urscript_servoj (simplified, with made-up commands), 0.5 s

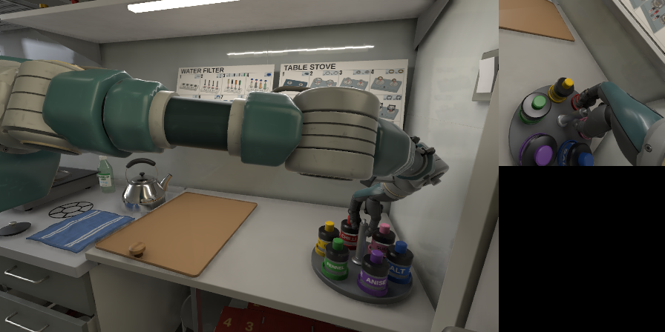R joints 64 82 -81 52 136 -63 -78, 454 -612 982, -1 1 -100, 84 55 0, 24, tips 15 27 124, 24 67 126, 6 66 126, -10 41 64, -21 39 59. Torso joints 788. Base. Camera -174 -502 1303, 92 29 -27, 31 -95 0
servoj([1.1225, 1.4377, -1.4220, 0.9149, 2.3655, -1.0928, -1.3700])
rq_move(191)
set_thumb([0.015, 0.027, 0.124])
set_index([0.024, 0.067, 0.126])
set_middle([0.006, 0.066, 0.126])
set_ring([-0.010, 0.041, 0.064])
set_little([-0.021, 0.039, 0.059])
set_torso([0.788])
set_base([0.000, 0.000, 0.0000])

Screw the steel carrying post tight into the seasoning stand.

servoj([1.1173, 1.4511, -1.4241, 0.9444, 2.3558, -1.0536, -1.3318])
rq_move(219)
set_thumb([0.015, 0.032, 0.124])
set_index([0.024, 0.061, 0.125])
set_middle([0.006, 0.060, 0.125])
set_ring([-0.010, 0.040, 0.066])
set_base([0.000, 0.000, 0.0001])
